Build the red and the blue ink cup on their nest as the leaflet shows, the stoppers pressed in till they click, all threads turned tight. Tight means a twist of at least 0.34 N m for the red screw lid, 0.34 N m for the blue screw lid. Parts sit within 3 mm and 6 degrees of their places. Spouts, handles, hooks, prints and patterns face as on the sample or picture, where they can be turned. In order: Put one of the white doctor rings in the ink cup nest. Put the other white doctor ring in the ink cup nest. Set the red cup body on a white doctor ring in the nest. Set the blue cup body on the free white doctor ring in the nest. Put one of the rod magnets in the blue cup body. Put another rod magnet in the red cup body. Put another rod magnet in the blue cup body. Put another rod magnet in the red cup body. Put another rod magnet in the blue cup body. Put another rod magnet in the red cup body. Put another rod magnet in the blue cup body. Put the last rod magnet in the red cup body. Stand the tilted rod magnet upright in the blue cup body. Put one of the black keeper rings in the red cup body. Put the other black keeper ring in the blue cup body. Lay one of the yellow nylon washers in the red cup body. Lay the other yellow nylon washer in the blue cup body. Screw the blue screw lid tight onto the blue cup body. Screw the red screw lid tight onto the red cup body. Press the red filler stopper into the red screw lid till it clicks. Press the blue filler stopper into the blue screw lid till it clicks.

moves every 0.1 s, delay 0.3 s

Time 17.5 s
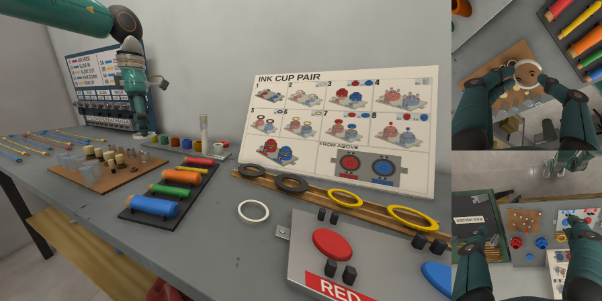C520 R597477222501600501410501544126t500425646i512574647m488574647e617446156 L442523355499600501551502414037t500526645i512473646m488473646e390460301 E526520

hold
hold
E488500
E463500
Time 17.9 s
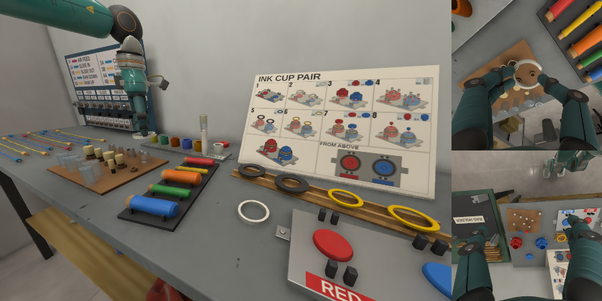C520 R597477221501600501410501544126t500425646i512574647m488574647e617446156 L443523355499600502551502414037t500526645i512473646m488473646e390460301 E526520

E429500
E398500
E377500
E371500
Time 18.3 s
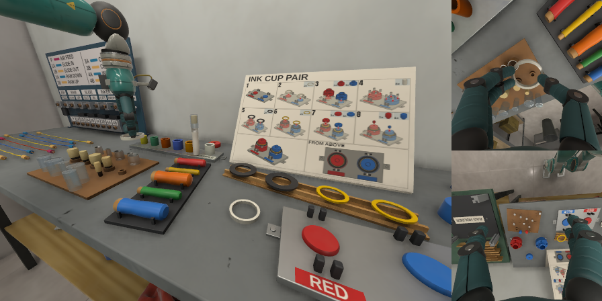C520 R597478228501600501408501539126t500425646i512574647m488574647e620447163 L436524354499600501555502416037t500526645i512473646m488473646e387461297 E521520

E382500
E408500
E444500
hold
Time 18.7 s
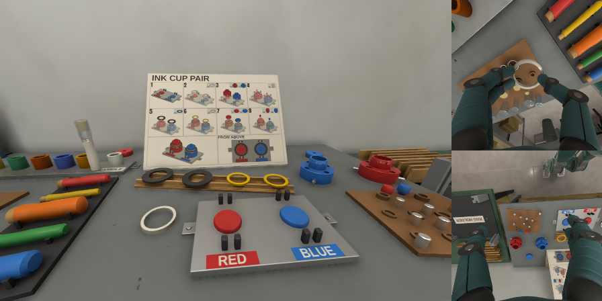C520 R585476270501600501400501491126t500425646i512574647m488574647e636445224 L384522305499600501588502452037t500526645i512473646m488473646e367459232 E488520

hold
hold
hold
hold
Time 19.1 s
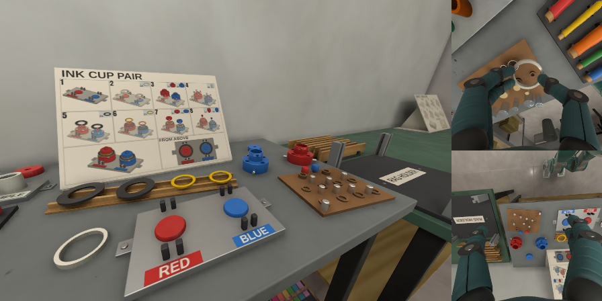C520 R568476296500600501408501461126t500425646i512574647m488574647e631445268 L366522267498600500598502482037t500526645i512473646m488473646e373459192 E477520

hold
L505500501
L512500503
L522501506
L532502508
L542502510
